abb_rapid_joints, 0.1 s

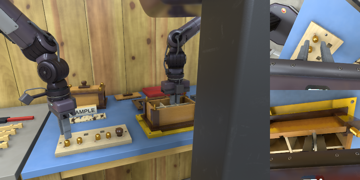R joints 78 13 -122 92 -55 -14 -21, 371 -40 56, 0 0 -100, 17 -99 0, 8. L joints 67 91 -125 120 -36 -24 53, 211 374 64, 0 -1 -100, 80 61 0, 27. Torso joints 935. Base. Camera -297 173 351, 95 -6 -29, -8 -100 -4
T_ROB_R: MoveAbsJ [77.5,13.3,-122.3,92.4,-55.4,-13.7,-21.2], vmax, fine, tool0;
T_ROB_R: g_MoveTo 7.7;
T_ROB_L: MoveAbsJ [66.8,90.8,-124.6,119.9,-35.6,-24.4,53.4], vmax, fine, tool0;
T_ROB_L: g_MoveTo 27.2;
Set_torso [935.2];
Set_base [0.0,0.0,0.0];

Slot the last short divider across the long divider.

T_ROB_R: MoveAbsJ [77.4,13.3,-122.4,92.5,-55.3,-13.9,-21.2], vmax, fine, tool0;
T_ROB_R: g_MoveTo 23.8;
Set_base [-0.1,-0.2,0.0];
